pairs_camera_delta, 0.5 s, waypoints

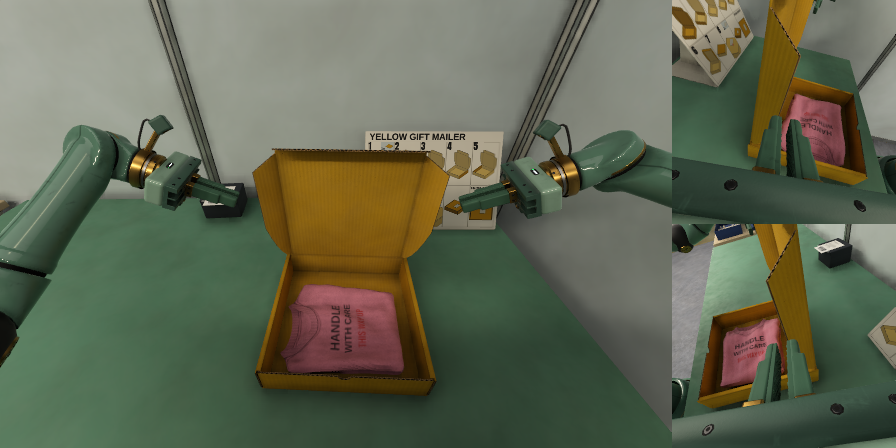R 243 -39 479, -88 27 38, 13 -63 77, 8. L -198 -49 490, 90 31 32, 6 62 -78, 7. Base. Head 0 38. Camera 527, 0 -79 -61

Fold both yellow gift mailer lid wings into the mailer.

R: position x=-27 y=-20 z=+20 rotation rx=-1.4 ry=-2.9 rz=-4.1 grip=-8 | L: position x=+29 y=-22 z=+23 rotation rx=-1.4 ry=+3.2 rz=+4.9 grip=-7 | base forward=+0 left=+0 turn_left=+0.0
